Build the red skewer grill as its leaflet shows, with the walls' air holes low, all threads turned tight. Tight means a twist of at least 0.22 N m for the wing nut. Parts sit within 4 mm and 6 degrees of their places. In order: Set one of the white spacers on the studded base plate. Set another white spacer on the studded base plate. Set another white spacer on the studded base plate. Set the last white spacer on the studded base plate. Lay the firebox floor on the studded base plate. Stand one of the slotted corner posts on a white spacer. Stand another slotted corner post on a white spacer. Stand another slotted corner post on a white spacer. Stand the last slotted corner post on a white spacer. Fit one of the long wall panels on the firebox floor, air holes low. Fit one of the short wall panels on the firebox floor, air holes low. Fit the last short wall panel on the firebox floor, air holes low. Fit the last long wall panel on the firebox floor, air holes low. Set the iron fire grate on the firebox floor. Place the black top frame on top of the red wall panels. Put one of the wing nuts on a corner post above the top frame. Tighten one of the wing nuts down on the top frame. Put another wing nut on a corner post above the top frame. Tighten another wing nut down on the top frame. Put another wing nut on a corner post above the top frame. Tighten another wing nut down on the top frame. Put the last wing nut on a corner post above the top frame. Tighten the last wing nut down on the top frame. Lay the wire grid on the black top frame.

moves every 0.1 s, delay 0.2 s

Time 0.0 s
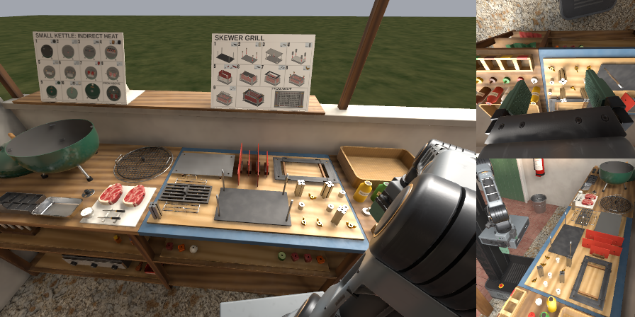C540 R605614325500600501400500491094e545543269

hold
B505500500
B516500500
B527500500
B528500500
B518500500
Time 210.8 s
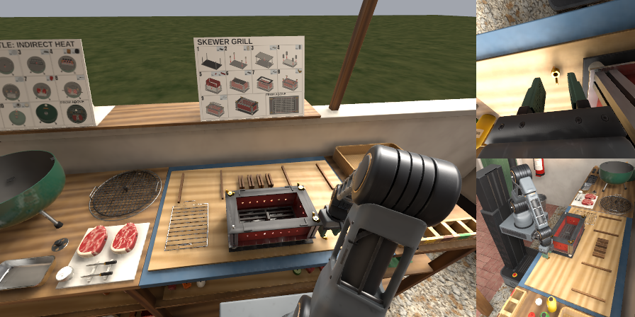C540 R583668344500600500401500490040e557553297

R500519500
R501511500
R500504500
hold
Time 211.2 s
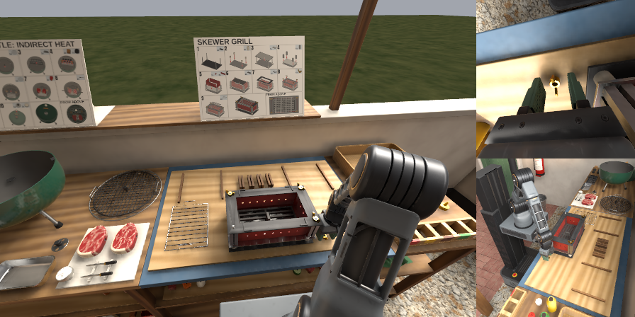C540 R582677343500600500401500489040e559557302

R500500500500500500460
hold
hold
hold
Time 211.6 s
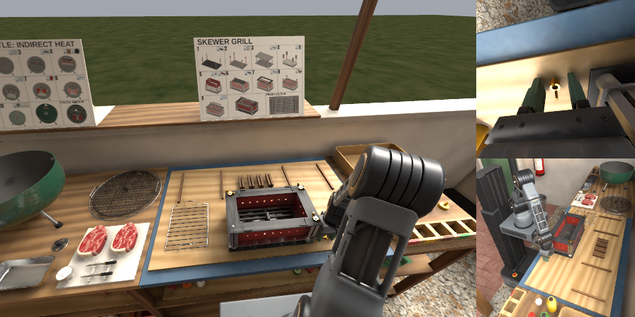C540 R582677344500600500401500489040e559557302

hold
hold
hold
hold
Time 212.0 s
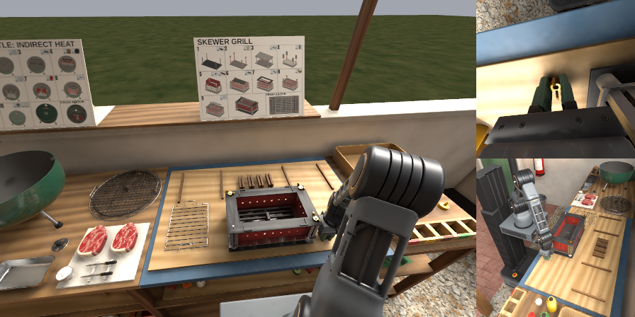C540 R582677344500600500401500489017e559557302

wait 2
R500487500
R500472500
R500461500
R499455500
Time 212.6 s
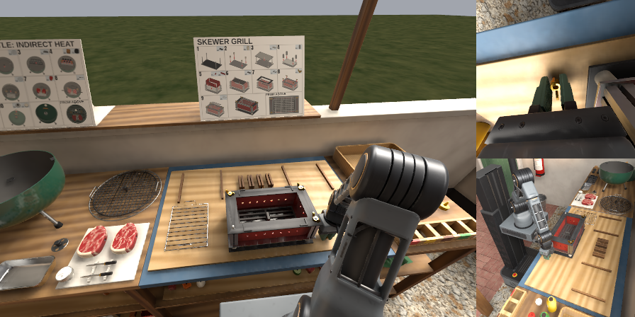C540 R582671344500600500401500489016e557554298

R497448500500499500500
R494442499500496500500
R486442498500491500500
R476445497500485500500
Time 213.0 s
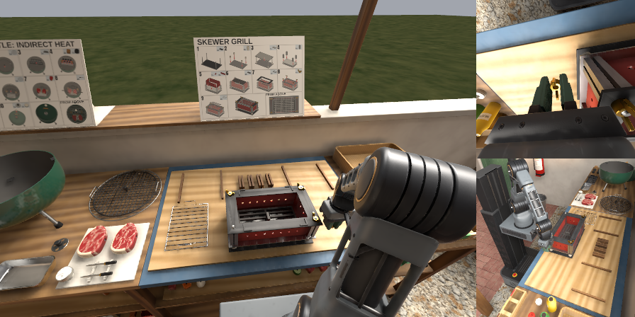C540 R581649343500600501401501486016e549546285

R462453496499478500500
R452463495499471501500
R445475494500466501500
R440484493500464501500
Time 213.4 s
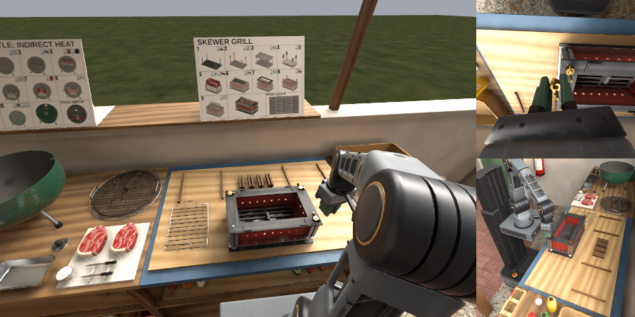C540 R566629342501600501410501457016e540542269

R438491493500463500500
R438497493499463500500
R438502493499462501500
R438505493500462501500
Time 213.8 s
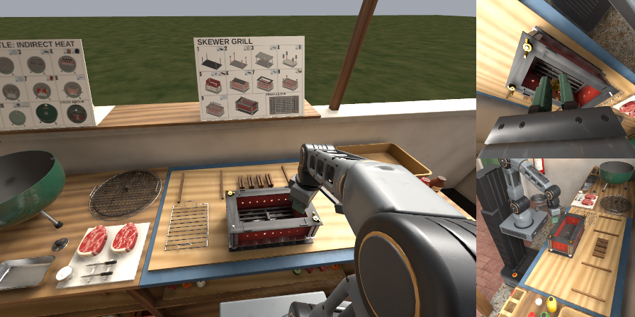C540 R540624339501600501444501417016e537542260

R438508494500463501500
R438512493500463501500
R439517494500463501500
R443520494500466501500
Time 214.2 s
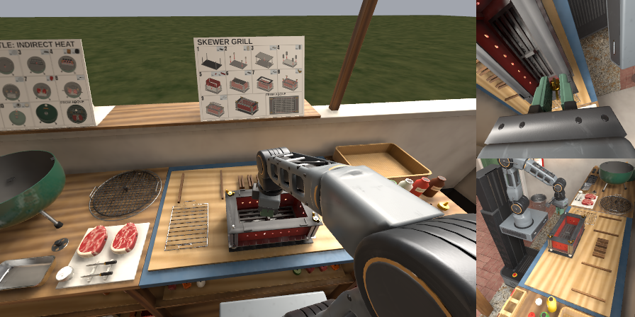C540 R513627336500600501496501400016e537542261

R456523496500474501500
R473523497500484501500
R487516498500492500500
R496506500500497500500
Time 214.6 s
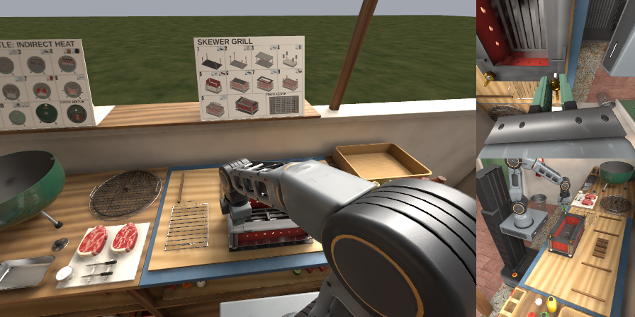C540 R495635334500600501533501406016e532542270

hold
hold
R500505500
R500508500
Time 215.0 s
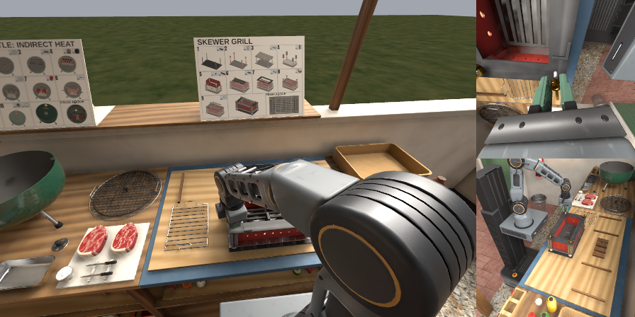C540 R494637334500600501536501407016e531542271

R500509500
R500508500
R500507500
R500506500
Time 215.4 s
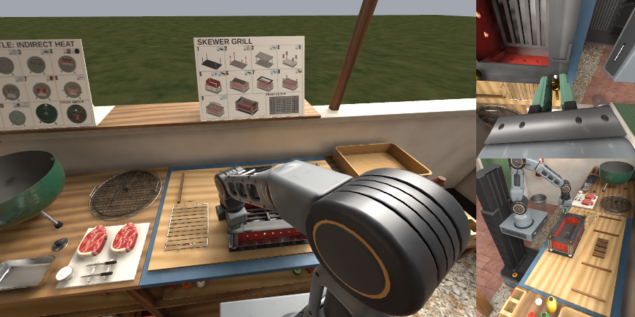C540 R494640334500600501536501407016e530543273

R500504500
hold
hold
R500501501500515500500
R500501501500531500500
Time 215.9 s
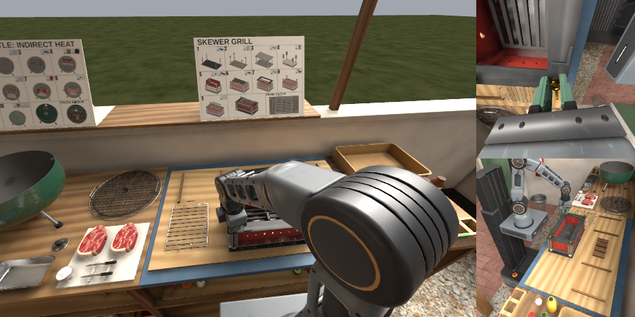C540 R494642334500600501536501407016e530543274

R500501500500541500500
R500501500500546500500
R500501500500548500500
R500501500500549500500
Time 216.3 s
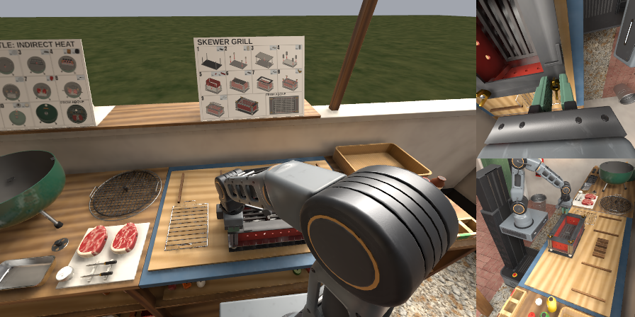C540 R494642334500600501482501402016e530543274

R500501500500550501500
R500501500500549501500
R500501500500544500500
R500501500499535500529
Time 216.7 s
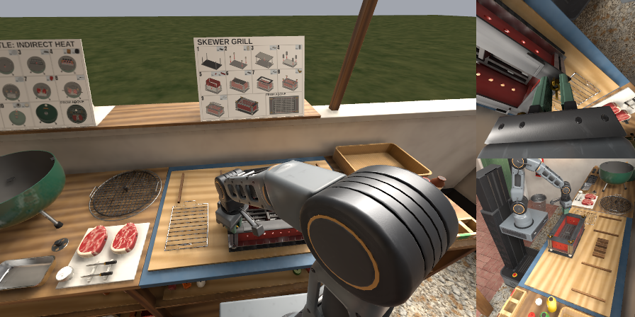C540 R494642334499600501427500432016e530543274

R500501500499521500500
R500501500500508500500
hold
hold
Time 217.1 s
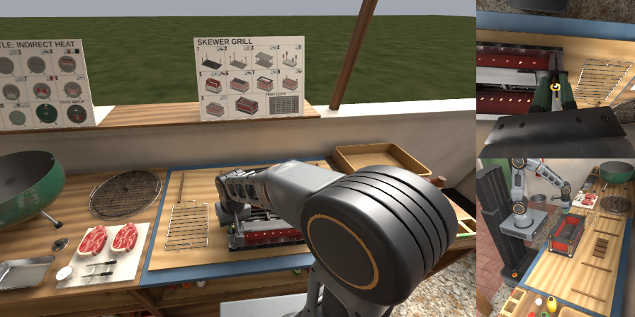C540 R494642334500600500406500467025e529543274

hold
hold
hold
R500495491
R499491482
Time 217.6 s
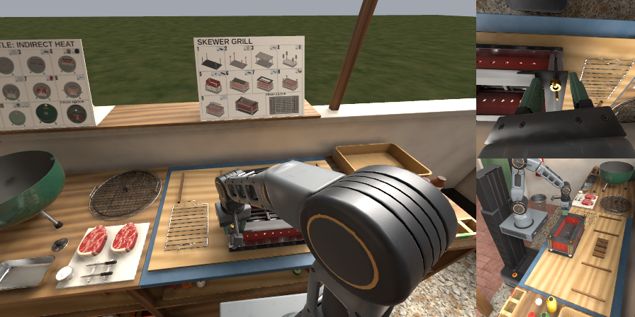C540 R494642333499600500406500467045e530543274

R493492475
R486498475
R479500488
R476500504
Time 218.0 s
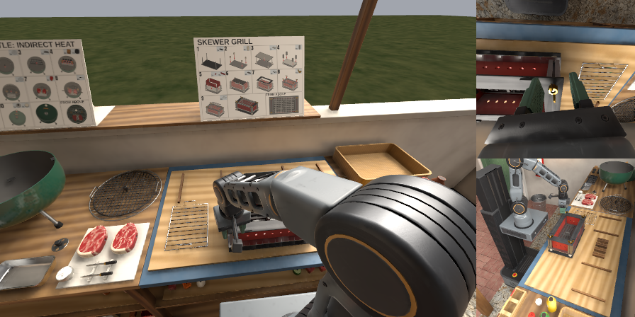C540 R492639326499600501406500467045e533542267

R476500524
R483501536
R497501536
R510500527
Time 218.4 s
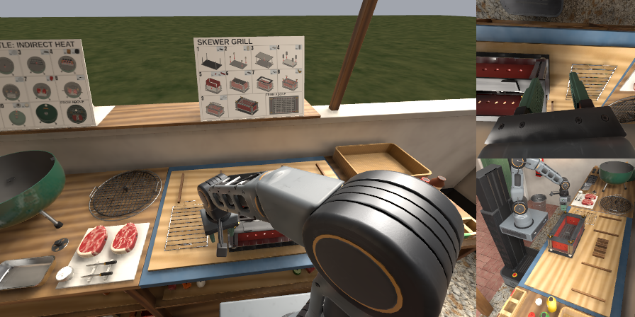C540 R482640330500600500405500468045e526544276

R520500511
R525500496
R524500477
R518500464
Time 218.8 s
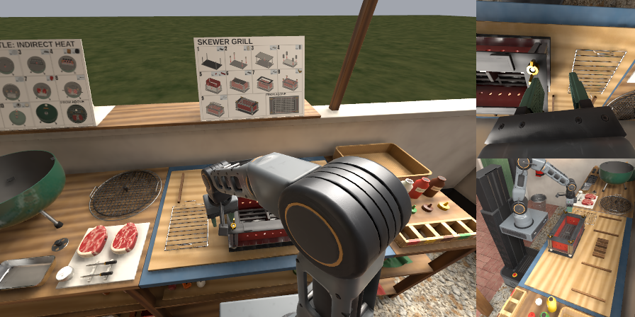C540 R487640338499600500405499467045e527544277

R504500463
R490500473
R480501489
R476501504
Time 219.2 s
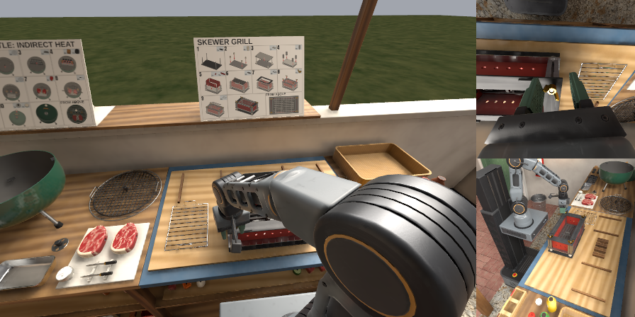C540 R492640325499600501406500467046e532542267

R477500523
R483500536
R496500536
R510501527
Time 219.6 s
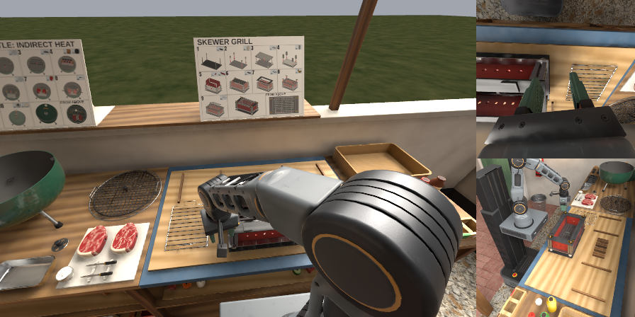C540 R483640330500600500405500467045e526544276

R520500511
R524500496
R524500477
R518500464
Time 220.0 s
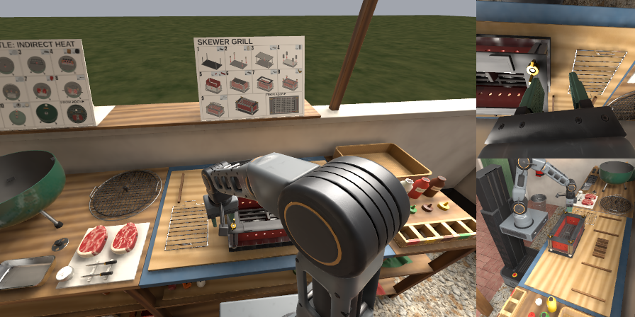C540 R487640338499600500405499467045e527544277

R504500463
R491500473
R481501489
R476500504
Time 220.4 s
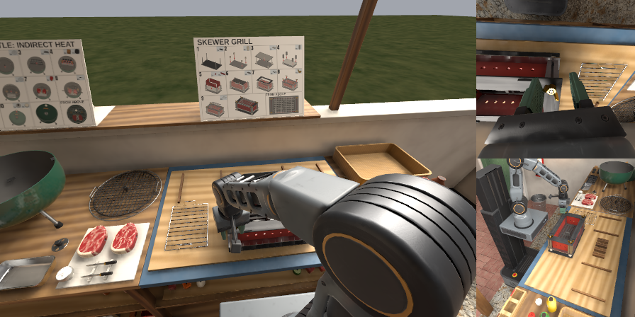C540 R491640325499600501406500467046e532542268

R476500523
R482500536
R496500537
R510501527
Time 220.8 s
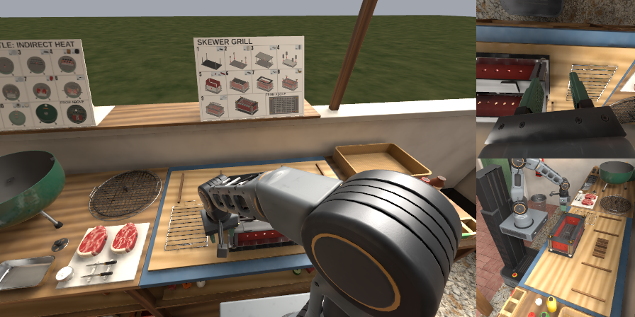C540 R483640330500600500405500467045e526544276

R521500510
R525500496
R524500477
R517500464
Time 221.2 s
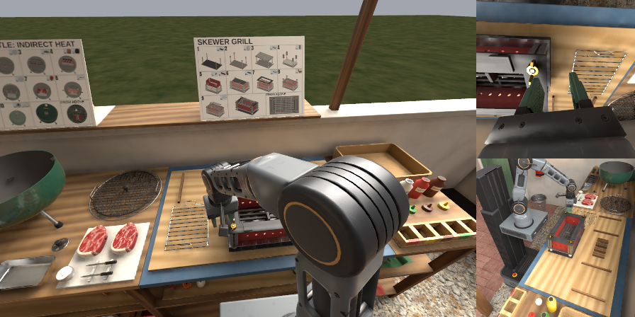C540 R487640338499600500405499467045e527544277

R504500463
R491500473
R480500489
R475500504
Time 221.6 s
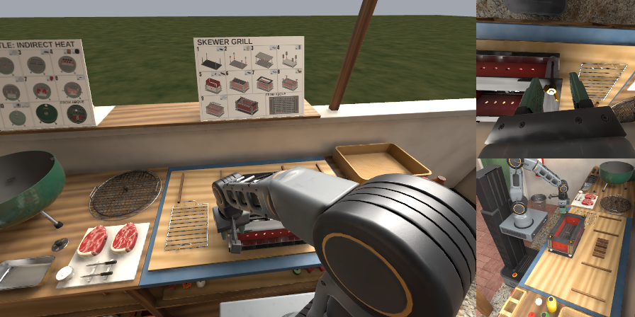C540 R491641324499600501406500467046e532542268

R477500523
R484500536
R496500536
R510500529500502500500
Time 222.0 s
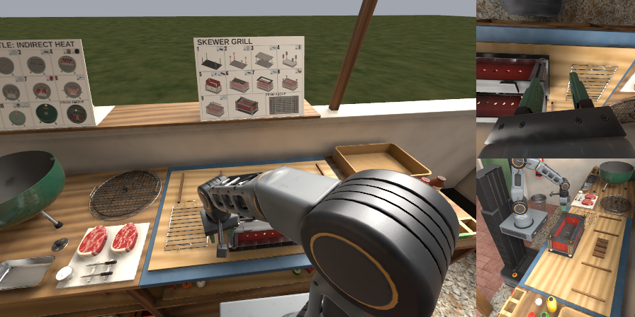C540 R483640330500600500405500467045e526544276

R521499523500512500500
R525499520500520500500
R519500512500515500500
R507500504501506500500
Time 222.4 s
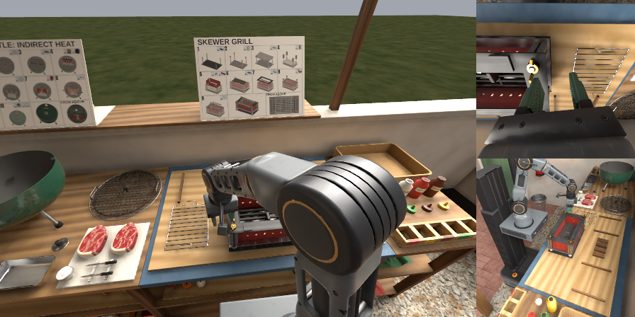C540 R488640342500600500402499479045e526545281

hold
hold
R503500490500521500500
R505500480500541500478
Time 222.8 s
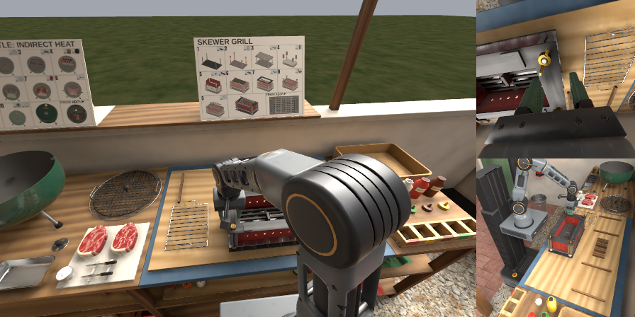C540 R491640344499600500401499488045e526545281

R507500475500540500500
R507500477500528500460
R504500486500514500460
R501500495500505500467
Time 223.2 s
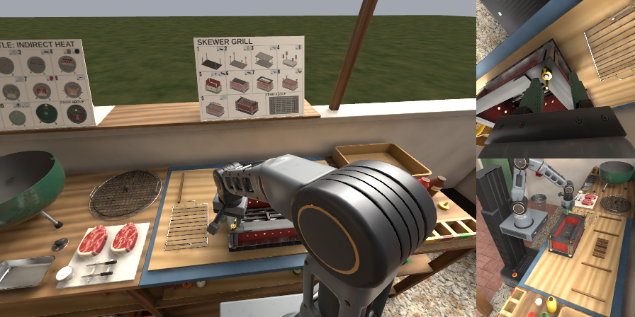C540 R493641336499600500406499535037e530543274

hold
hold
hold
R500500501500502500500
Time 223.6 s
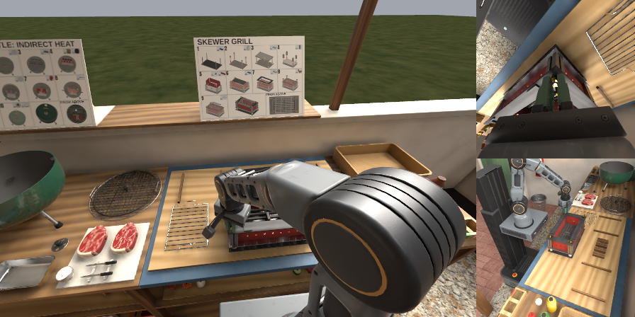C540 R494641333499600501410499543003e530543273

R500500501500515500500
R500500501500531500500
R500500501500543500500
R500500501500550500500
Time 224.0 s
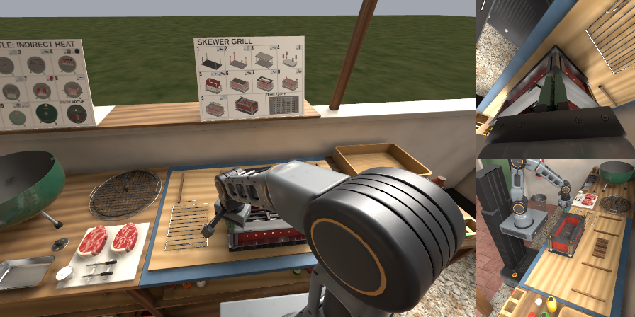C540 R494641333499600501417499556003e530543273

R500500501500553500500
R500500501500552501500
R500500501500546501500
R500500501500537500500
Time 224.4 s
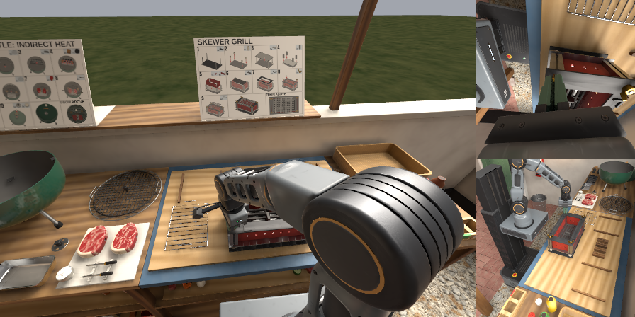C540 R494641333499600500476499597003e530543273

R500500500500523500500
hold
hold
hold
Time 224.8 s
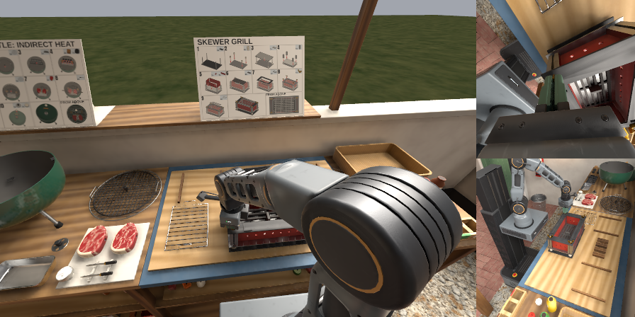C540 R493641334499600501519500598003e530543273

R500500500500501500517
hold
hold
hold
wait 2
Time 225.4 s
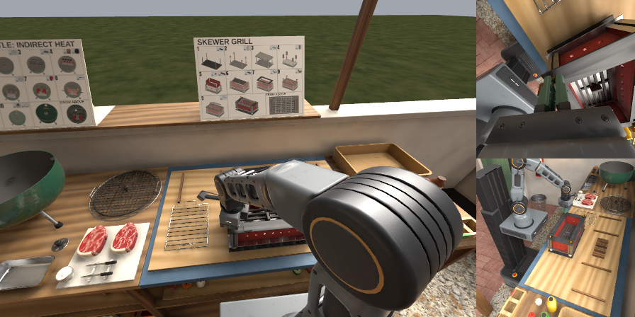C540 R493641334499600501520500598014e530543273

hold
hold
R496489505
R489481511500498500508
R476486524500495500500
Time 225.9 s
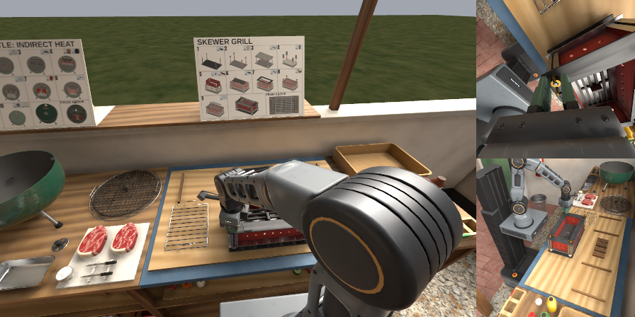C540 R493639334499600501520500598020e530543273

R465498537500493500500
R459509543500492500500
R459516542500492501500
R459521541500492501500
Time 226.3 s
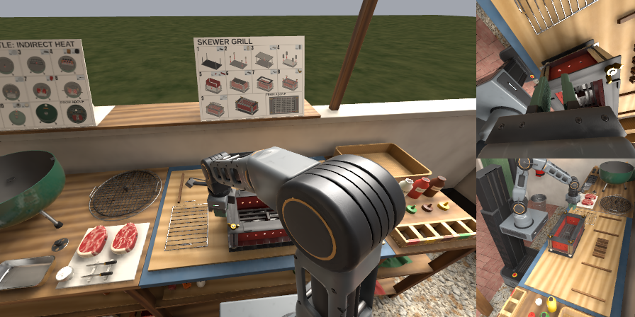C540 R480637348500600500511500599028e521547285

R459524542500492500500
R460527541501492500500
R462529540501493501500
R463532538501493501500
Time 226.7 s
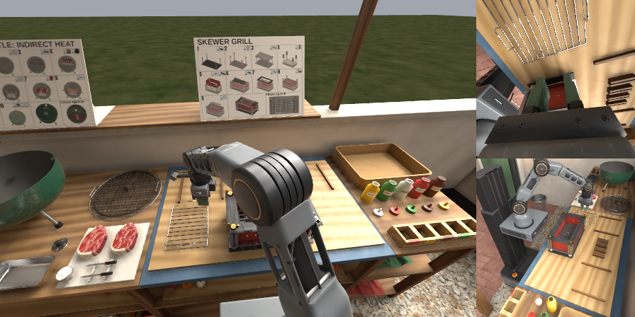C540 R462646365500600500500500600028e507560303

R466534535500493500500
R475532525500495500500
R485527516501497501500
R494515507
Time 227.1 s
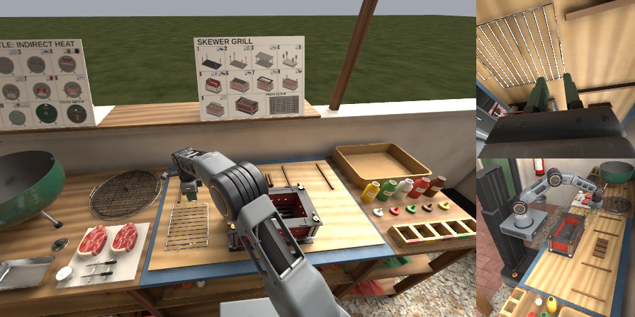C540 R449660379500600499491501600028e497581316

hold
R500500500
hold
R500502501
